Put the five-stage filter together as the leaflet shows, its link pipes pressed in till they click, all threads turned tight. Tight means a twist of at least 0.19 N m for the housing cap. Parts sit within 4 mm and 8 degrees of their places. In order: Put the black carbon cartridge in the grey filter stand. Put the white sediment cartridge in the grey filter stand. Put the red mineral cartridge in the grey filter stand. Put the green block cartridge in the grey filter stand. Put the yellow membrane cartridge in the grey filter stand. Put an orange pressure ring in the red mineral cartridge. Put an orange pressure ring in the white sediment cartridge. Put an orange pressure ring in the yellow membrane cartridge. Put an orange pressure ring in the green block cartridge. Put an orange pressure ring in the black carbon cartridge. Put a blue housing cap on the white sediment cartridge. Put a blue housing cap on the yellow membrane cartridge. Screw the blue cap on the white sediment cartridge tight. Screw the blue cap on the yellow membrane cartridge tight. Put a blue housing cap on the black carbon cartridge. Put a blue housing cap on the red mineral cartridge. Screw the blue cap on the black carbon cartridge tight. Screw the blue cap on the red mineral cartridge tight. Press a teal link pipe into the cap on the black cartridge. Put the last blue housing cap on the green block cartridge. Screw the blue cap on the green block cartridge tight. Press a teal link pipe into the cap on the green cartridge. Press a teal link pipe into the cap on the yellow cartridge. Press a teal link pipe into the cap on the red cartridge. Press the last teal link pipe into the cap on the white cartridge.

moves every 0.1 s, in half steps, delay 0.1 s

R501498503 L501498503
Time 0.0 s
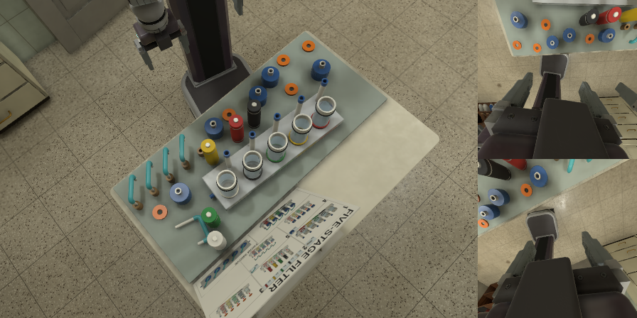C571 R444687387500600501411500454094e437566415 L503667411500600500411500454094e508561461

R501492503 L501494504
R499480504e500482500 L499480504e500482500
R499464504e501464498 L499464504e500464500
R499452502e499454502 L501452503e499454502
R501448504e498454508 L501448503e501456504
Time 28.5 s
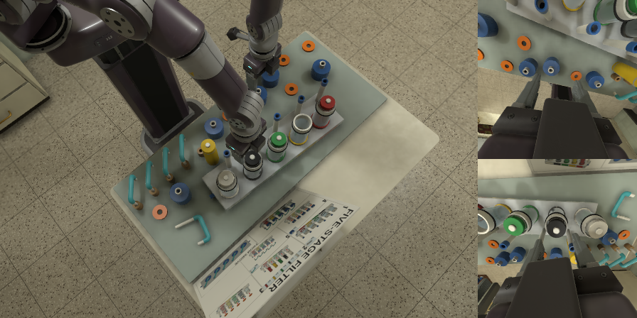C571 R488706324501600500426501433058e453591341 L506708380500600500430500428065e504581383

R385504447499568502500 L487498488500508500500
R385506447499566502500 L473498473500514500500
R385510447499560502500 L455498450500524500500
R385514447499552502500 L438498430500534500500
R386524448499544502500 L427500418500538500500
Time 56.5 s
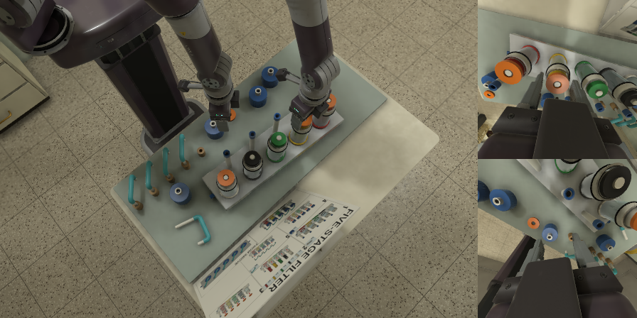C571 R479709351500600500496500400058e457585357 L534711350500600500425500434055e509596379

L497468503
L499466516500496500500
R497500503 L502472532500494500500
R498512512500496500500 L507488557500488500500
R498528527500490500500 L513500579500482500503
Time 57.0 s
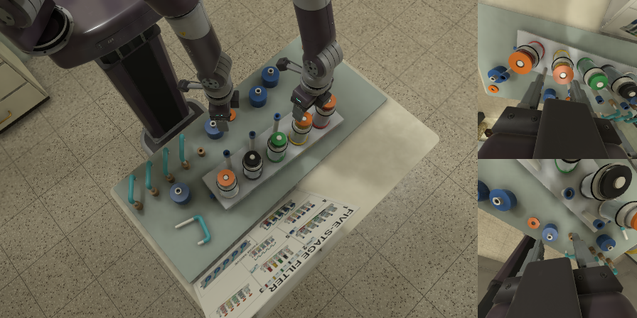C571 R479710352500600500497500400058e457586358 L535705357500600499429500430055e510588384

R500550546499484497500 L517514600502478501500
R501570563499480497500 L518524610502474501500
R500584573500478500500 L517532614500472500500
R499588575500478500500 L517536612500470500500
R497584562501480498500 L518538610503468499500
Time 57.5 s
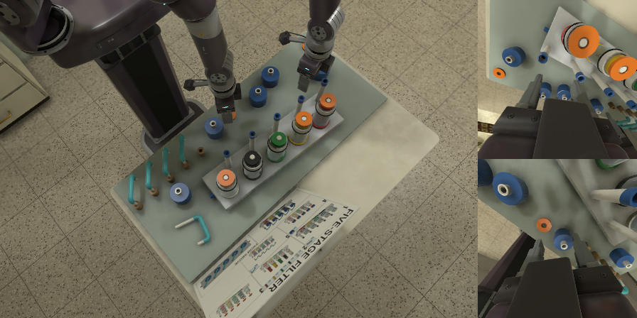C571 R480729368499600499515499401058e463604370 L541712386499600499448499415058e521589399

R496576545501486498500 L516540610503468499500
R497558524501492498500 L515542607503466499500
R497538510 L516544608501466498500
R497518503 L515546607500466500500
R497504501 L517546606502464501500
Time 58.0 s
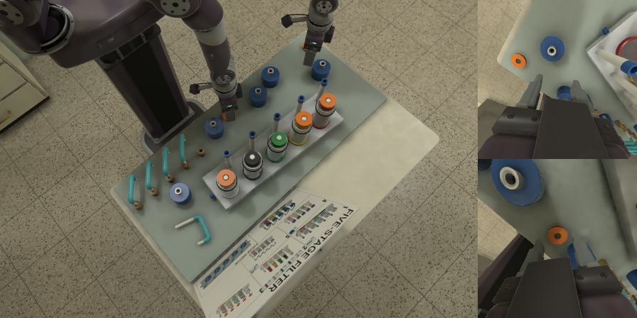C571 R480743375500600499522500402058e464618375 L547724416499600499477499403058e532599420

L516550603503466499500
L515552599501468498500
L511550577501476498500
L508546555503482499500
L504538528
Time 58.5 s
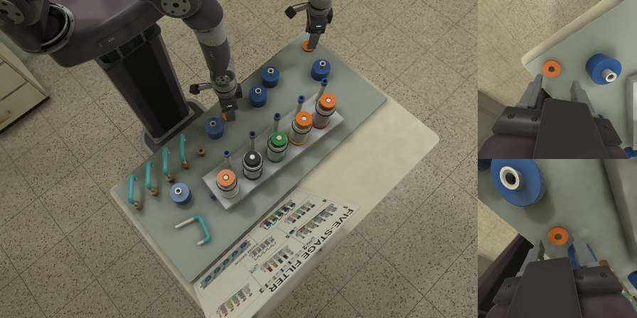C571 R480743375500600499521499402058e464618375 L551738438499600499503499400058e535613439

L499530510
L499516502501500498500
hold
hold
hold
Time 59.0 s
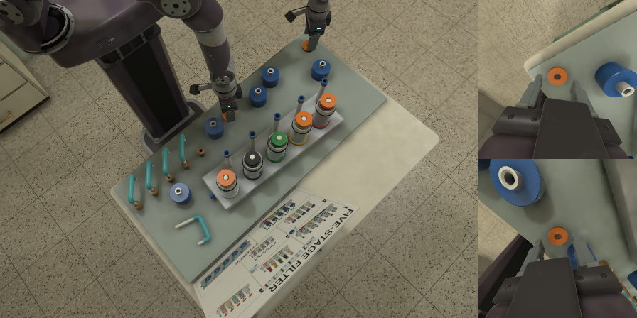C571 R480743375500600499521499402058e464618375 L551742440499600500504500400058e535617440

hold
hold
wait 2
R496514499 L498514499
R497530497 L498530499
R497534497 L498534499501500498500
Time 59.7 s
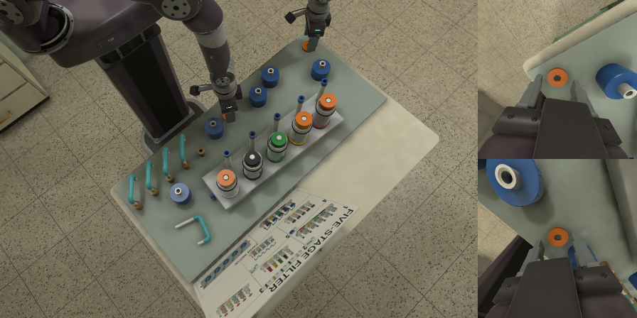C571 R480747375500600499521500402058e464621375 L551746440499600500504500400058e535621439

R498528499 L498528499
L498514499
R497502501501500498460 L497502501500500500460
R496498499501500498460 L497498501500500500460
R496500499500500500460 L496498499500500500460
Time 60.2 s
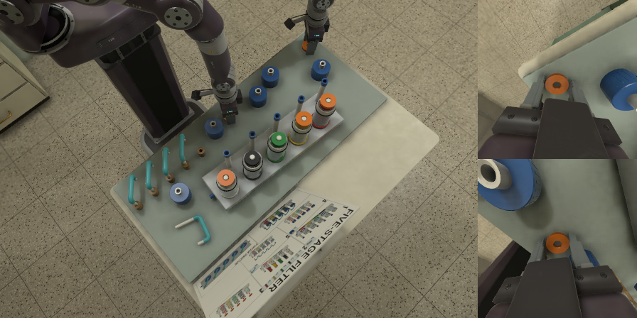C571 R480751374500600500521500402041e464625374 L551750440500600500504500400041e535625439

R498500499500500500490 L498498499501500498490
R497500501500500500490 L498498499501500498490
R497500501500500500490 L498496499500500500490
R497496501
R498482499 L497498501
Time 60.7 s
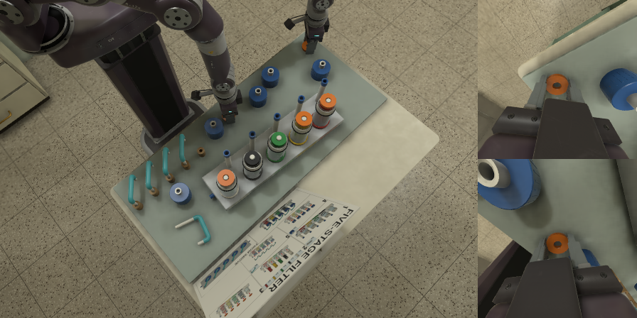C571 R480751374500600500521500402041e464625375 L552750439500600500504500400041e535625439

R499462497
R501434490500502500500
R504412480500506500500
R509402465502512501500
R514402448501516503500
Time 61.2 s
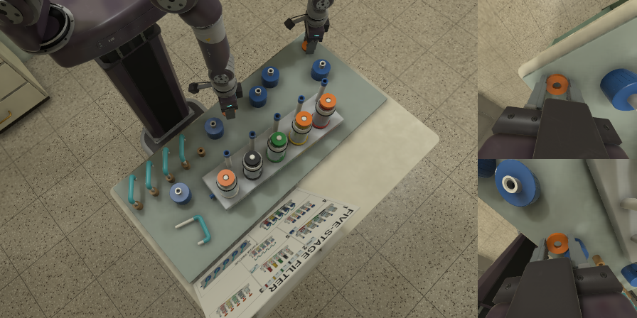C571 R481732370501600500517500401041e464607371 L551750440500600500504500400041e535625439

R522412431499520502500
R526422418499522502500
R531430409499524502500
R532440403500526500500
R534448399498524499500
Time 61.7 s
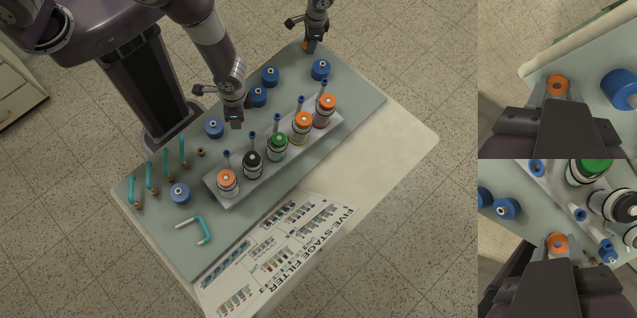C571 R489712348500600501496501400041e460591355 L552750439500600500504500400041e535625439

R532452397498522499500
R530464405497520501500
R526478418497518501500
R519494441498512499500
R511508464499506497500
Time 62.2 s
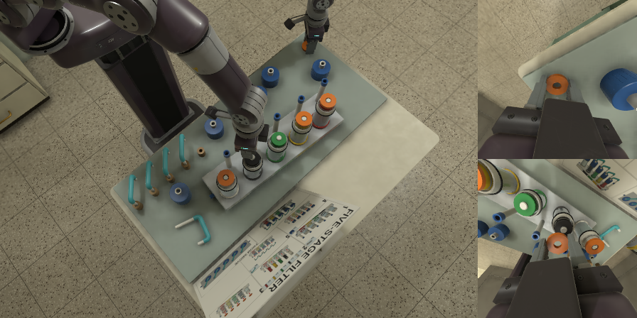C571 R497705325500600501479500402041e457592343 L552750439500600500504500400041e535625439

R503520482
R499522496500502500500
R498514499
hold
hold
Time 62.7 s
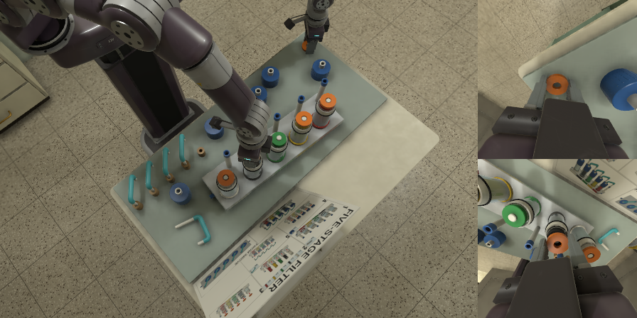C571 R498709323500600500478500402041e458597341 L552750439500600500504500400041e535625439

hold
R496498501
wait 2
R499500502
R501502503
R501504503
R499508502
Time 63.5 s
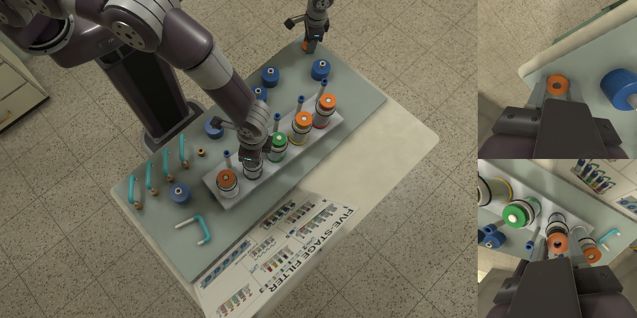C571 R498710323500600500478500402041e458598342 L552750439500600500504500400041e535625439

R497510501
R496510499
hold
hold
hold
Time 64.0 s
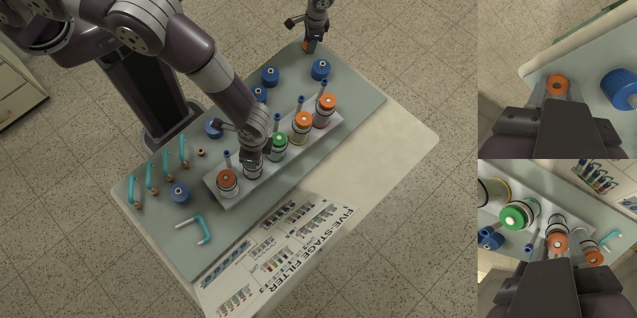C571 R498712323500600500478500402041e459600341 L552750439500600500504500400041e535625439

R497498501498500499514 L497480497
R497496501 L495462490500502500500
R496482501 L486446471500510500500
R494468498 L479434447500518500500
R485464495500504500500 L471430424499524502500
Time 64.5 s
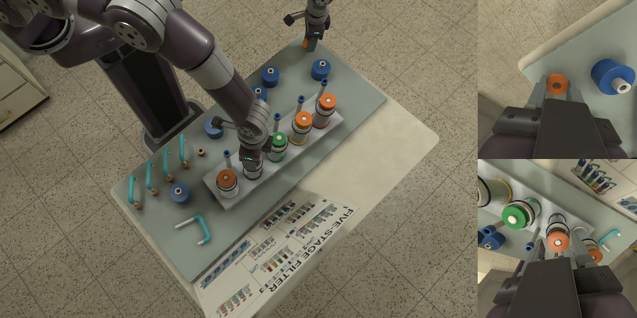C571 R498709323500600499478499402055e458596342 L549739433501600500497500400041e535614434

R471468493502508501500 L466432408499530502500
R452476487502514501500 L463438398500536500500
R433488481500522500521 L463442396500536500500
R412506474500532500500 L461446396499536502500
R396520470500538500500 L460448395499538502500
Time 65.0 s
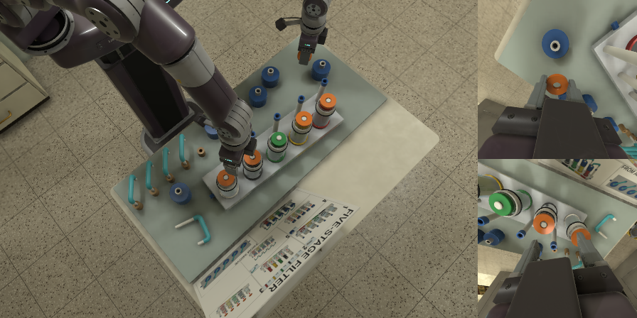C571 R484705319500600500461500408076e451587338 L540723406501600500466500406041e528597411

R390528470500538500500 L461450391499538502500
R392534470500538500500 L461452389499538502500
R394542471500536500500 L462454387500536500500
R398550472499532502500 L462454387500536500500
R409558476499528502500 L461456389499534502500
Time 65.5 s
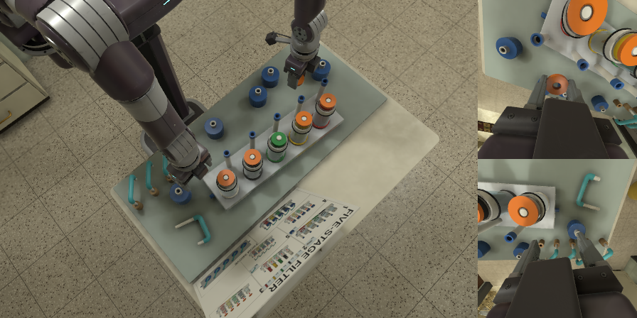C571 R455715311501600500432501426076e441590325 L530710377501600501436501423041e513587391

R425564479500524500500 L462460387499532502500
R448564486500516500500 L462464387497530501500
R466562494497508501500 L462468387497528501500
R484550497497504501500 L465480397499524502500
R494536500 L470494409499520502500
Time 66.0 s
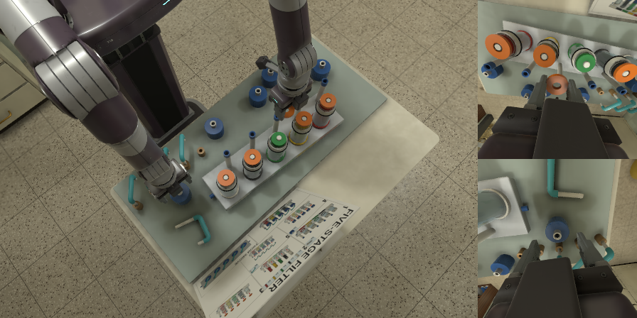C571 R443732308500600500423500436076e436605317 L520702347501600501418501443041e500585377

R499516502 L477510434497514501500
R499504504 L485522460498510499500
L493526481
R499498502 L497528495
L498518499
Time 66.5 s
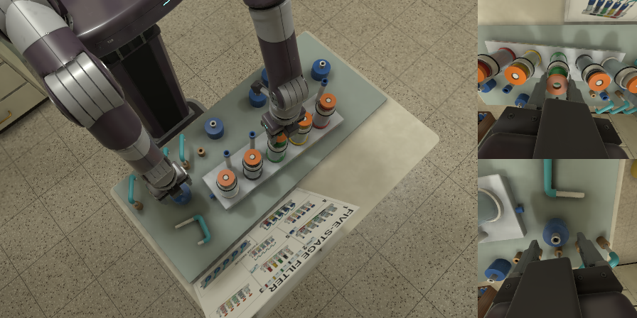C571 R443734307500600500423500436076e436607316 L516707336500600501414501449041e497593372

hold
hold
hold
L499498504
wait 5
R501498503
hold
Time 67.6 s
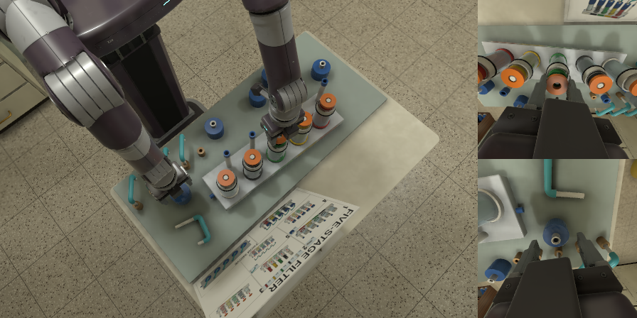C571 R443734307500600500423500436076e436607317 L516708336501600500414501449041e497594371

hold
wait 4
R501514504
R502530507 L497500501499500502500
R501542504 L497506501
R499546502 L499510502
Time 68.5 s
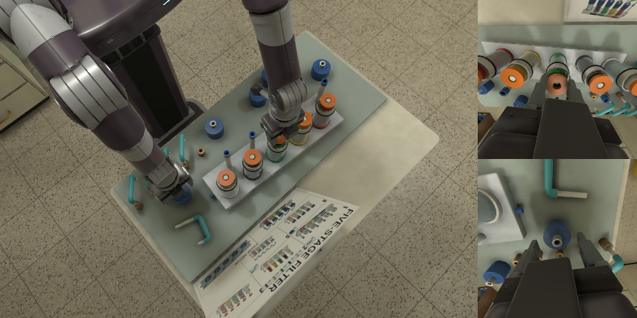C571 R443739308500600500423500436076e436613317 L516709336500600500414500449041e497595371

R499540502 L499510502498500499500
R499528502 L499508502
R499512502
R499502504
hold
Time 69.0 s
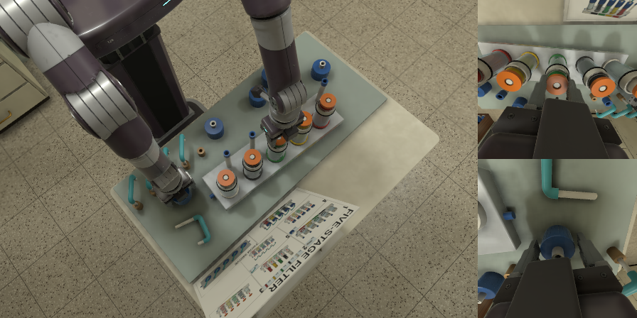C571 R443747308500600500423500436076e436620317 L516711336500600500414500449041e497596371

hold
hold
R499498502501500498460
R499498502501500498460
R499498502500500500460
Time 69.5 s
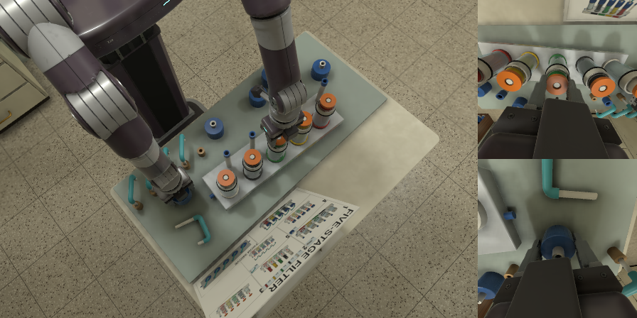C571 R443747308500600500423500436058e437620317 L516711336500600500414500449041e497596371

R499498502500500500490
R499498502500500500490
R497498501500500500490
hold
hold
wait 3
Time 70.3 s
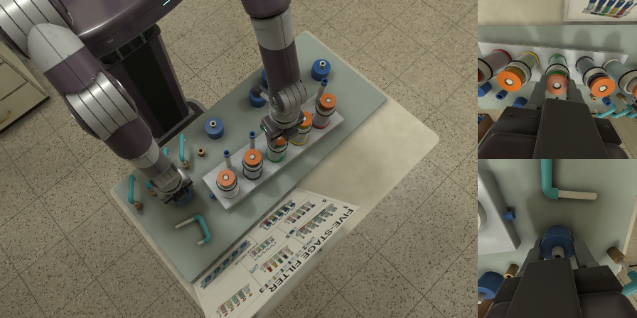C571 R443747308500600500423500436057e437620316 L516711336500600500414500449041e497596371

R501480503 L499500502500500500514
R501458503 L499496502
R506430502500498500500 L499482504
R510408503500494500500 L498468506500502500500
R520394504500490500500 L495466517500508500500
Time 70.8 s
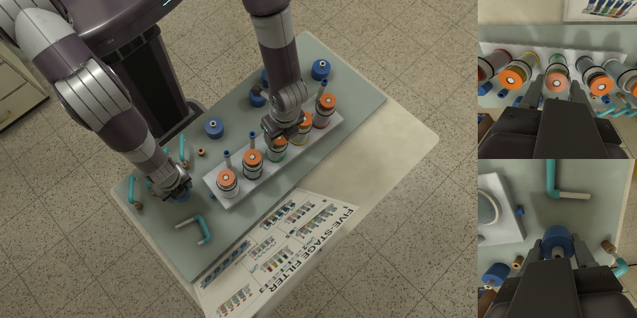C571 R445733308501600499424500435057e437606317 L516708336500600500414500450055e497593372

R534390504502486501500 L492474533500514500500
R551396505502478501500 L486488557500526500500
R561410507502468501500 L481504580500538500521
R565430508499448502500 L477520600500542500500
R561448507499430502500 L473532611500538500500
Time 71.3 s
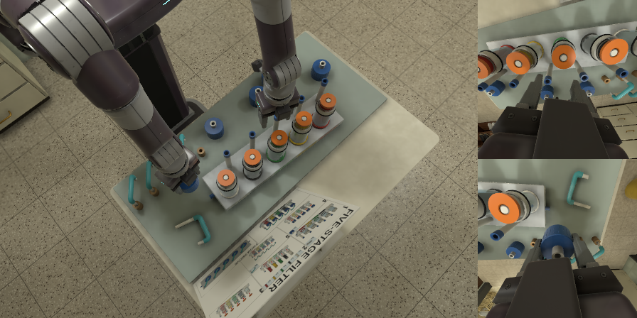C571 R458708309500600500445500416057e440585326 L512707353500600499403500475076e498586377

R549466505500418500500 L471540612
R535478503500412500500 L472546611502498501500
R529482503500408500500 L472554602502488501500e536544513
R527484502500408500500 L475560593500488500500e538556512
R527486502498408499500 L480564569500490500500e535566509
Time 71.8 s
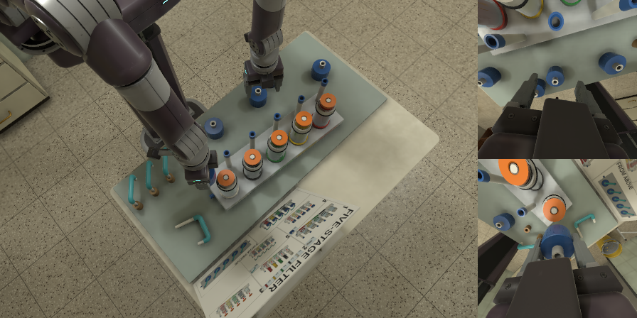C571 R469701310500600500525500403057e443582330 L506721382500600499403500477076e506594383

R526488504498408499500 L486562546500492500500
R527486502500410500500 L493548523
R524490503500408500500 L495536509
R524494503500408500500 L497518501
R525496501498412499500
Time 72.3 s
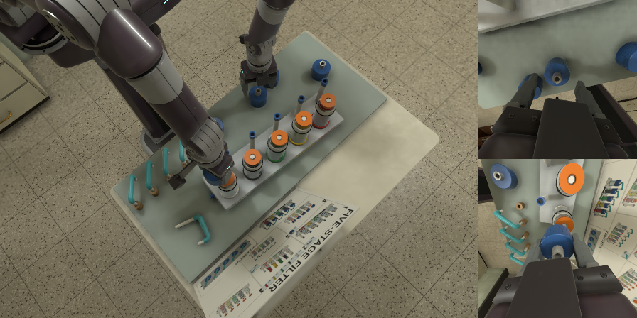C571 R476699310500600500590500457057e446583332 L504733388500600500403499474076e510607383

R522504503498424499500
R518512503499438497500
R508520502501464498500
R500524500500488500500
R498516499
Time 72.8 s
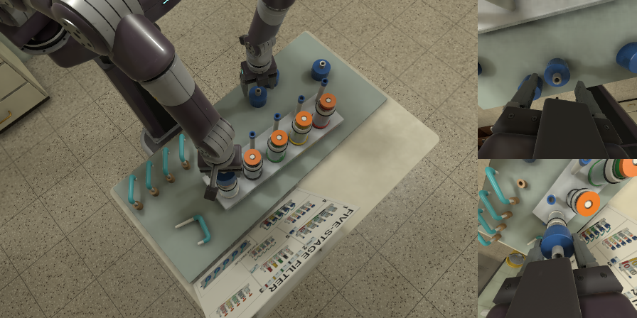C571 R480704310500600500600500502057e449587332 L504733388500600499403500474076e510607383

R497504501
hold
hold
R497498501500498500500
hold
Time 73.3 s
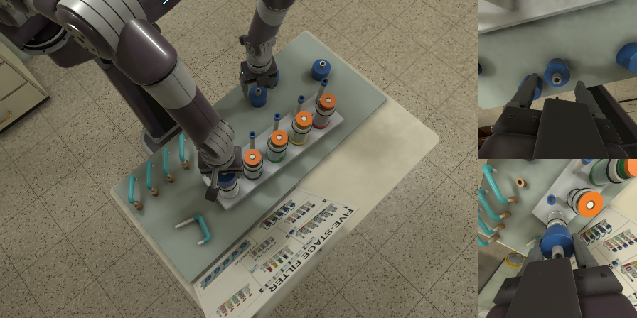C571 R480704310500600500600500503057e449588332 L504733388500600499403500474076e510607383

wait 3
L497498501
hold
hold
R497512501 L498514499
R497524501 L498532499
R500528500 L500544500
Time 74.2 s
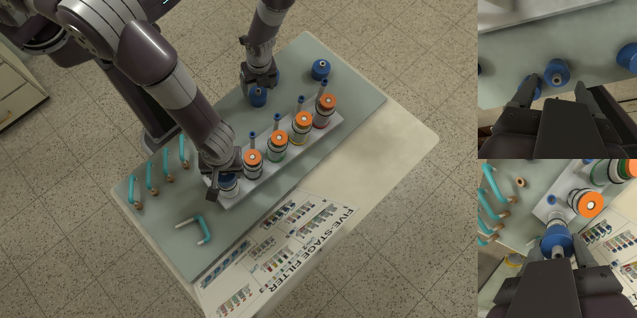C571 R480706310500600500600500503057e449590332 L504736388500600500403500474076e510610383

R500526500 L499546502
R497520501 L497540501501500498500
R497514501500506500500 L497528501
R497506501500530500500 L497512501
R499502502501558498500 L497502501500500500460
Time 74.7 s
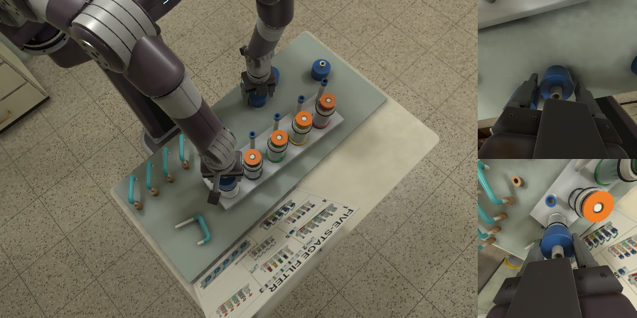C571 R480712310500600500600500498057e450595331 L504746388500600500403500474076e509620383

R499502502501584498500 L499498502500500500460
R499502502501600498500 L499498502500500500460
R499502502501606498500 L499498502500500500490
R499502502501610498500 L500496500500500500490
R499502502501610498500 L500482500500500500490
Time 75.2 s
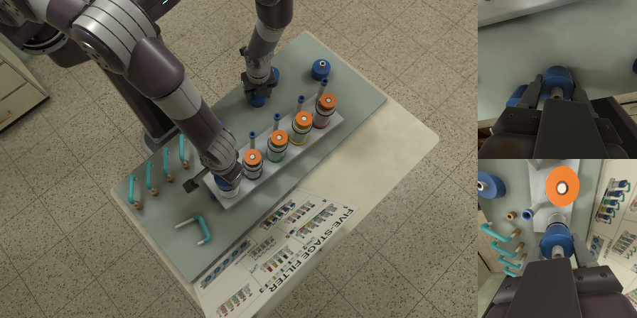C571 R480712310500600500564500423057e450595331 L504746388500600500403500474058e509619383

R499502502501610498500 L501460498
R499502502501608498500 L507432492500498500500
R499502502501610498500 L514412481500494500500
R499502502501610498500 L525402468500492500500
R499502502501608498500 L535402454502490501500
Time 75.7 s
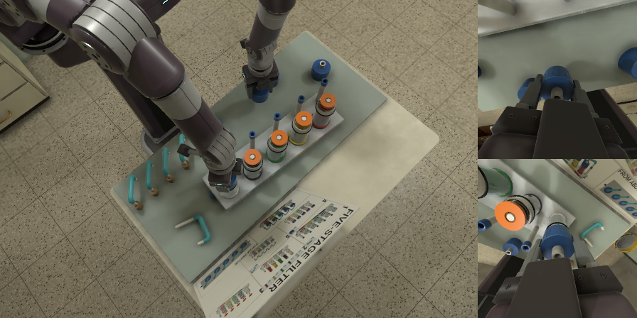C571 R480713310500600500466500406057e450595331 L507730385501600500404500471058e509600383

R499502502501608498500 L545410443501488503500
R499502502501610498500 L552418435499484502500
R499502502501610498500 L553428433500470500500
R499502502501610498500 L549442436500454500500
R499502502501610498500 L538460451500434500500
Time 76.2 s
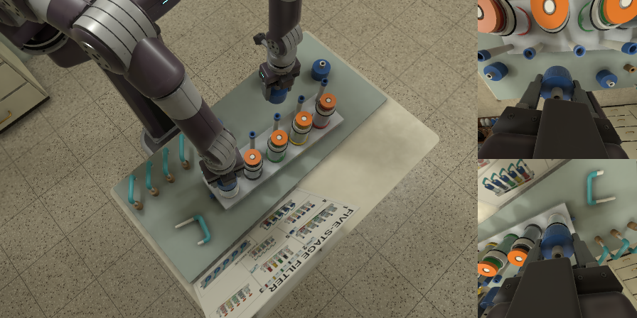C571 R480713310499600500402499480057e450595331 L519708369500600500412500452058e506583384

R499502502501608498500 L525474468500418500500
R499502502499608497500 L517480478501410498500
R499502502499610497500 L517482480501408498500
R499502502501610498500 L517484480500408500500
R499502502499608497500 L514486481500408500500
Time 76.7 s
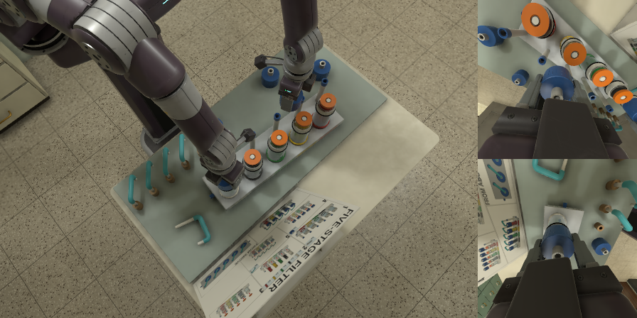C571 R480713310499600500432499573057e450596331 L526702360500600501473501404058e506582384

R499502502499608497500 L515486479499408497500
R499502502499606497500 L515488479499408497500
R499502502499594497500 L514488481498408499500
R499502502499574497500 L516490482500408500500
R499502502499542497500 L516494482500408500500
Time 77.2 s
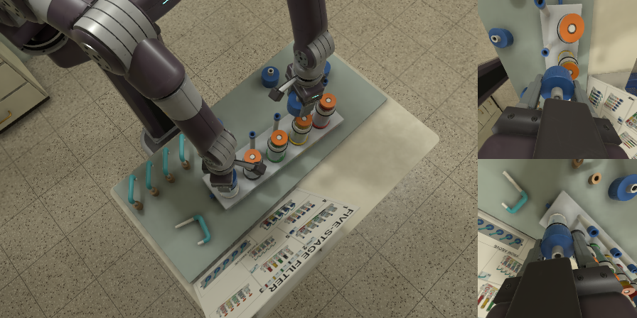C571 R480713310499600500519500598057e450596331 L530699355500600500557500418058e507583383

R499502502499514497500 L514498481499410497500
L512506483499422497500
L511514487500438500500
L506522494500464500500
L501524498498486499500
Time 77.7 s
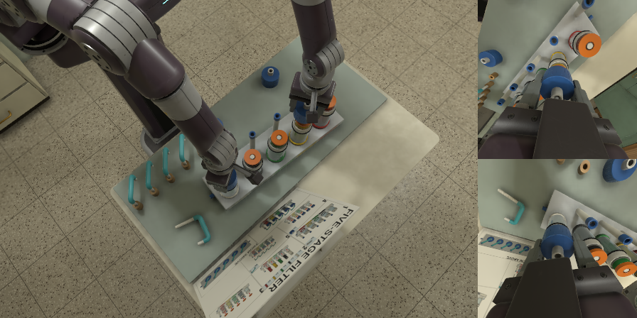C571 R480713310500600500531500595057e450596331 L534701350500600500597500475058e508588381

L497516501
hold
hold
hold
L499498502500498500500
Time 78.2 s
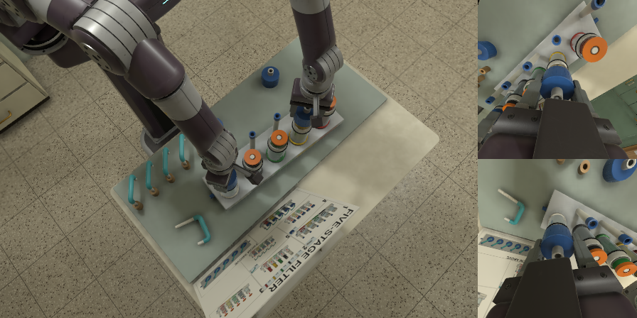C571 R480713310500600500531500595057e450596331 L534704350500600500597500477058e508589381

hold
hold
R499498502500500500500
hold
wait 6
R499498502500500500513 L497500501
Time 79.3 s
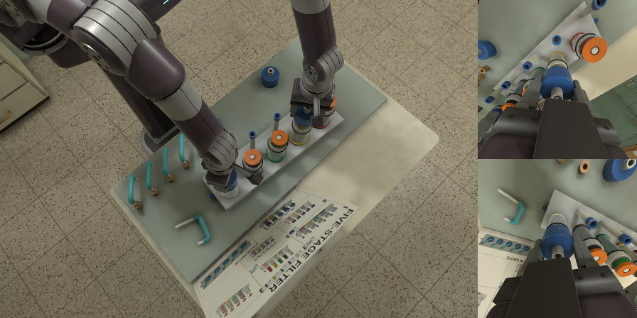C571 R480713310500600500531500595057e450596331 L534704350500600500598500478058e508589381

L497512501
R497498501500496500500 L499526502
R497500501499472497500 L499530502
R497502501499444497500 L497526501501500498500
R497502501500418500500 L497520501
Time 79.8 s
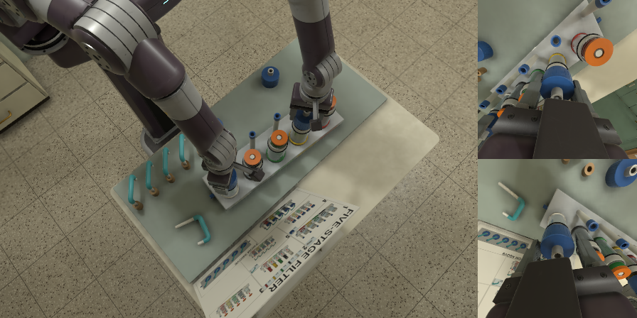C571 R480713310500600500510500600070e450596331 L534710350500600500598500478058e509595380

R497498501499402502500 L497514501500506500500
R497498501498396499500 L497508501500530500500
R499498502498396499500 L499504502500558500500
R499498502500396500500 L499504502500584500500
R500498500499396502500 L499504502500602500500
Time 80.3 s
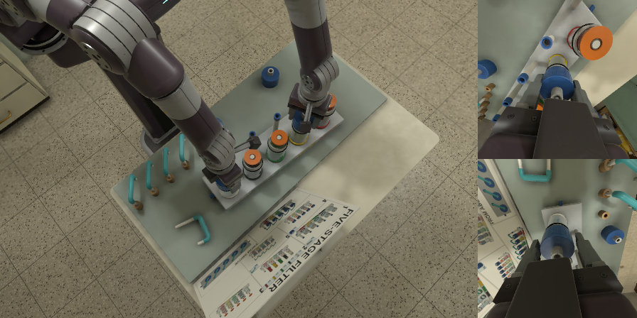C571 R480713310500600500424500565070e450596331 L534712350500600500581500442058e509597379

R500500500499396502500 L499504502500608500500
R499500502500394500500 L499504502500610500500
R499498502500396500500 L499504502502608501500
R500498500500396500500 L499504502502608501500
R500498500500394500500 L499504502501610503500
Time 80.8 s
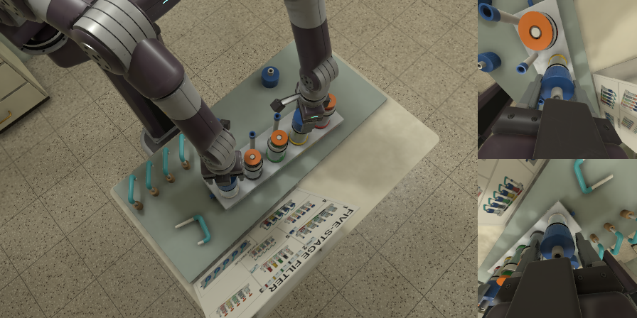C571 R480713310500600500404500471070e450596331 L534712350501600500493500400058e509597379

R498498499498396499500 L499504502502610501500
R497498501498396499500 L499504502502610501500
R499500502497396501500 L499504502502610501500
R500500500499394502500 L499504502502610501500
R500498500499394502500 L499504502502610501500
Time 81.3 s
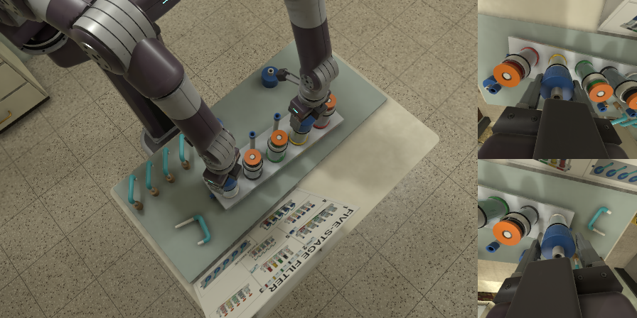C571 R480713310500600500473500404070e450596331 L534712350500600499411500455058e509597379

R499498502500396500500 L499504502502610501500
R497498501500396500500 L499504502502610501500
R498498499498396499500 L499504502502608501500
R500498500498396499500 L499504502502608501500
R499500502497394501500 L499504502502610501500
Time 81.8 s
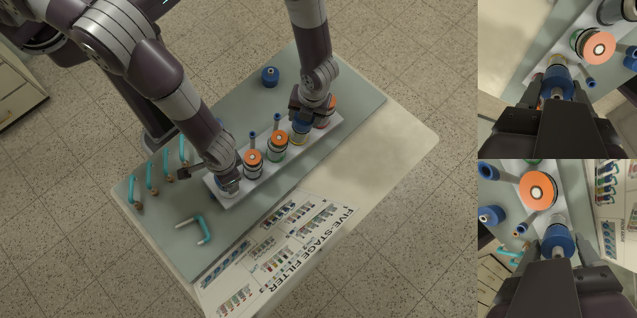C571 R480713310500600500565500424070e450596331 L534712350500600500415500552058e509597380

R499500502497394501500 L499504502502610501500
R499498502500396500500 L499504502502610501500
R498498499500396500500 L497504501502610501500
R498498499500396500500 L497504501502608501500
R499500502498398499500 L497504501502606501500
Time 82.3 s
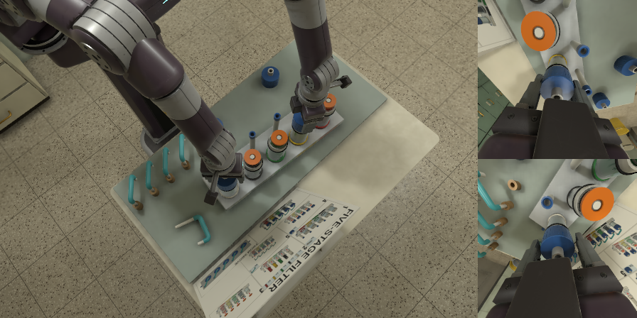C571 R480713310500600500599500514070e450596331 L534712350500600500501500600058e509597379

R499500502498412499500 L499504502502594501500
R498498499500430500500 L499504502502576501500
R498498499500460500500 L499504502500542500500
hold
L499504502502504501500
